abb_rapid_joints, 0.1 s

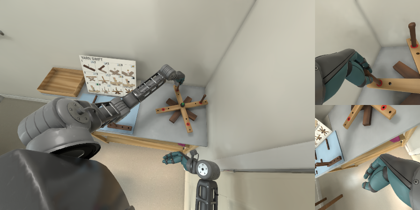R joints 14 14 -49 99 60 -88 54, 252 79 172, -87 36 -33, 46 37 -80, 10, tips 15 34 125, 21 59 125, 4 59 125, -12 60 122. L joints 15 24 7 77 21 -56 0, 605 472 149, 5 1 -100, -98 -19 -5, 7, tips 15 -36 124, 24 -59 125, 6 -56 126, -10 -43 56. Torso joints 553. Base. Head 61 62. Camera 192 56 878, 23 41 -88, 87 -49 0
T_ROB_R: MoveAbsJ [13.7,14.2,-48.8,98.8,60.2,-88.3,54.4], vmax, fine, tool0;
T_ROB_R: g_MoveTo 10.0;
T_ROB_R: Set_thumb [15.1,34.4,124.6];
T_ROB_R: Set_index [20.8,59.4,125.3];
T_ROB_R: Set_middle [4.0,59.4,125.2];
T_ROB_R: Set_ring [-12.5,60.3,121.9];
T_ROB_L: MoveAbsJ [15.2,23.9,7.0,77.3,21.1,-56.4,-0.3], vmax, fine, tool0;
T_ROB_L: g_MoveTo 7.0;
T_ROB_L: Set_thumb [15.3,-35.6,124.2];
T_ROB_L: Set_index [23.8,-59.4,125.5];
T_ROB_L: Set_middle [5.6,-55.8,125.6];
T_ROB_L: Set_ring [-9.9,-42.9,55.8];
Set_torso [553.0];
Set_base [0.0,0.0,0.0];
Set_head [60.6,61.9];

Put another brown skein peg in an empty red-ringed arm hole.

T_ROB_R: Set_thumb [15.1,34.1,123.9];
T_ROB_R: Set_index [20.8,59.6,125.4];
T_ROB_R: Set_middle [4.0,59.0,124.8];
T_ROB_R: Set_ring [-12.5,60.3,122.0];
T_ROB_L: g_MoveTo 13.3;
T_ROB_L: Set_thumb [15.3,-31.6,124.2];
T_ROB_L: Set_index [23.8,-63.4,125.5];
T_ROB_L: Set_middle [5.6,-59.7,125.6];
T_ROB_L: Set_ring [-9.9,-42.5,56.2];
Set_head [60.5,61.9];
